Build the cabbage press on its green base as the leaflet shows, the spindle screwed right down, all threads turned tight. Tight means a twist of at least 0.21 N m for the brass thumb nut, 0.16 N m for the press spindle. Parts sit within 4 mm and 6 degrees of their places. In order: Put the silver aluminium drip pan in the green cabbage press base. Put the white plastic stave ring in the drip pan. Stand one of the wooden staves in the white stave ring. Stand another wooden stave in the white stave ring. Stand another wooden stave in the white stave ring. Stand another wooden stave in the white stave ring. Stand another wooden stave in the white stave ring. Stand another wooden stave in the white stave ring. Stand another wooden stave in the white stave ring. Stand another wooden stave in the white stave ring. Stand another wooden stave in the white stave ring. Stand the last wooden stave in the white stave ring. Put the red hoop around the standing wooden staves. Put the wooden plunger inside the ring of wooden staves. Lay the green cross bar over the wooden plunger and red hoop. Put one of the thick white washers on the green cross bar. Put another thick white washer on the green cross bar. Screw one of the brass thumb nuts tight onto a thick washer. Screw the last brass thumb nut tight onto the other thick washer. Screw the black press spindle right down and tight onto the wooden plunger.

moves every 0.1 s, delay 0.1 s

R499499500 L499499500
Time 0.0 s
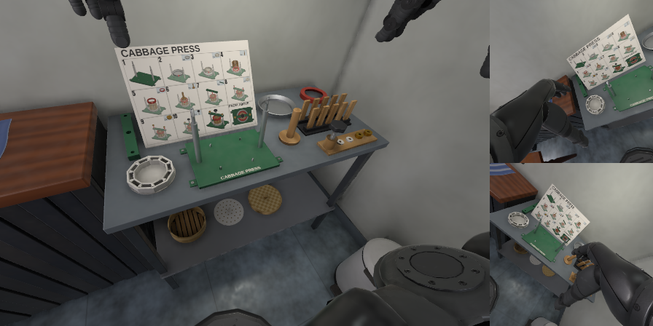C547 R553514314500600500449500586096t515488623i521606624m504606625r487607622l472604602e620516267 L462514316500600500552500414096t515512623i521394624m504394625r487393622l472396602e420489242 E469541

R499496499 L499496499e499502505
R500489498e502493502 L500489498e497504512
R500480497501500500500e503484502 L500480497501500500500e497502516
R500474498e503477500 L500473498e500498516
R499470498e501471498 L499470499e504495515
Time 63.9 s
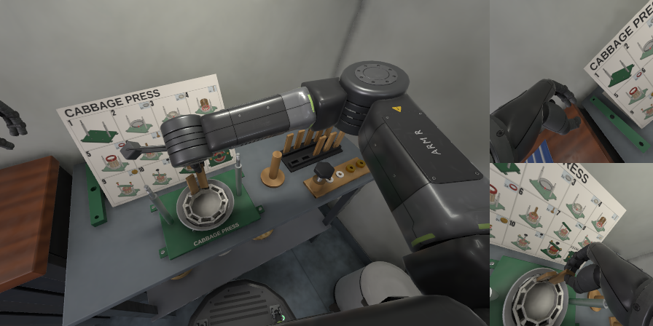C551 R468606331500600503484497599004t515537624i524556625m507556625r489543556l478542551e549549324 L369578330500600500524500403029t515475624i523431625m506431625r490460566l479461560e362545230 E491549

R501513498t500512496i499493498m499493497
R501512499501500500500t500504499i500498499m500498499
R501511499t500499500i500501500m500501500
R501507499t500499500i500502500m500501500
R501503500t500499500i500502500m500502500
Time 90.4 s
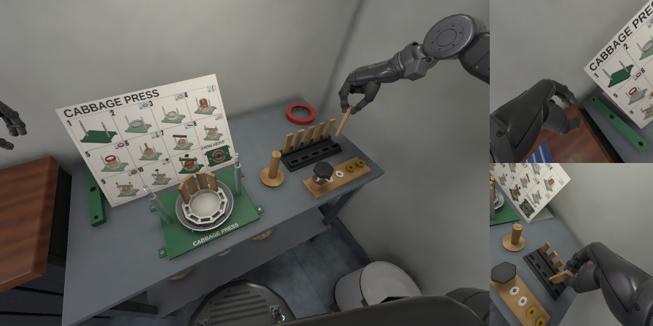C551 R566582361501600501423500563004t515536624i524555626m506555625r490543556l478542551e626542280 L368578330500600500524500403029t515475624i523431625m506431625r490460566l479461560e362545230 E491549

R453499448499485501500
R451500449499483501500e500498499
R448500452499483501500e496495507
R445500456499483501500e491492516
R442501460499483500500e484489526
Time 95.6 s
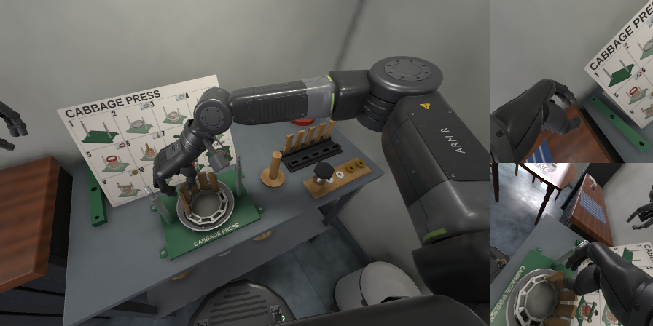C551 R462602318497600499403497476019t515530624i524564626m507566625r490540566l479539559e564544324 L369579330500600500524500403029t515475624i523431625m506431625r490460566l479461560e363545230 E491549

R540494551500521499500e535492493
R542497553500520499500e533495492
R544498553500523499500e534495490
R546499549500525500500e534493488
R549498546500526500500
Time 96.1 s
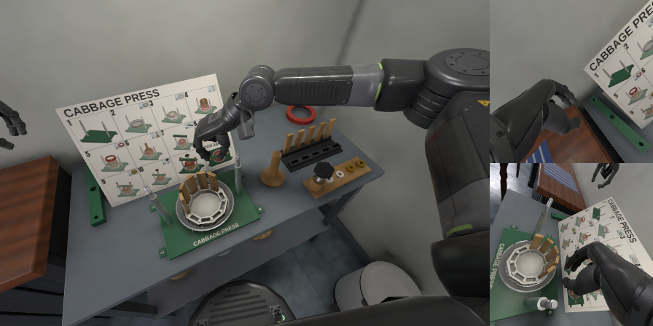C551 R482601343498600499401498514018t515530624i524564626m507564625r490541566l479539560e581540319 L369578330500600500524500403029t515475624i523431625m506431625r490460566l479461560e362545230 E491549

R554499543500527499500
R557498540500528499500
R559499535500527499500e530493483
R562499531500525499500e531493480
R562501527501523499500e529496480
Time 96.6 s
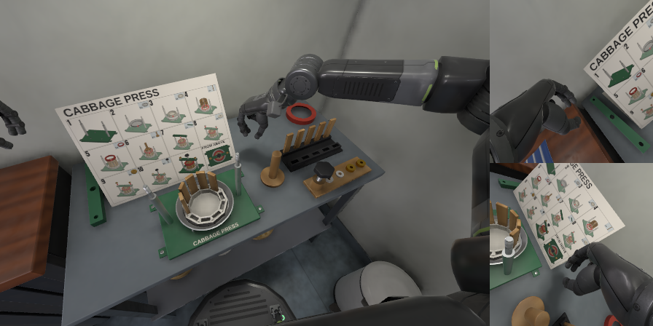C551 R510600362498600500418499557018t515530624i524564626m507564625r490541566l479539560e597537310 L369578330500600500524500403029t515475624i523431625m506431625r490460566l479461560e362545230 E491549

R561504524500522499500
R554508521500522499500
R546513518500523499500
R533517512500522499500
R519519507500519499500
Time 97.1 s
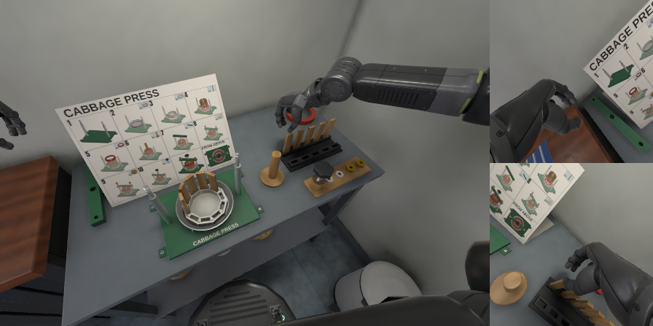C551 R534606373499600500445500584018t515530624i524564626m507564625r490541566l479539560e607540304 L368578330500600500524500403029t515475624i523431625m506431625r490460566l479461560e362545230 E491549

R509514503501514499500
R503507501
hold
R501500499500500500500
hold
R501499499
hold
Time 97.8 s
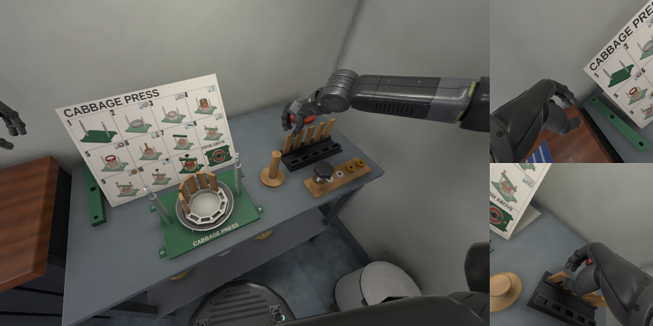C551 R536610374500600500456500590018t515530624i524564626m507564625r490541566l479539560e607541304 L368578330500600500524500403029t515475624i523431625m506431625r490460566l479461560e362545230 E491549

R500499499
R500499498
Re498495501
hold
hold
hold
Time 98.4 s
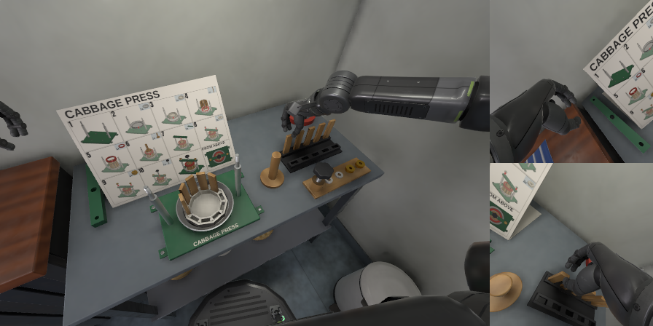C551 R536611374500600500456500590018t515530624i524564626m507564625r490541566l479539560e606540304 L368579330500600500524500403029t515475624i523431625m506431625r490460566l479461560e362545230 E491549

R501505500
R501510501500501500500
R501513500
R501511500t500503500i500495499m500498500
R501507500t500505500i500493499m500495500
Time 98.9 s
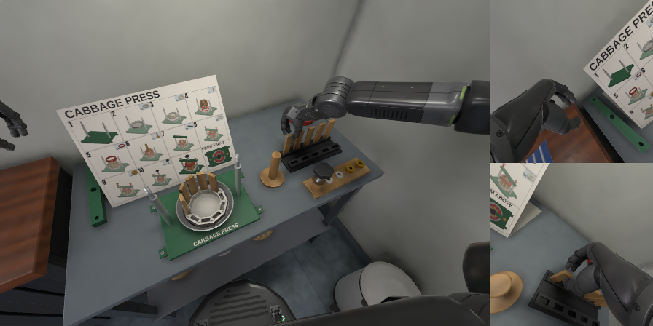C551 R536615374500600500457500590017t515531624i524563626m507564625r490541566l479539560e606542305 L368579330500600500524500403029t515475624i523431625m506431625r490460566l479461560e362545230 E491549

Rt500505500
R501500499t500505500i500495500m500495500
R501500499t500505500i500496500m500495500
Rt500500499i500496500m500495500
R501501499t500505498i499498499m499499499
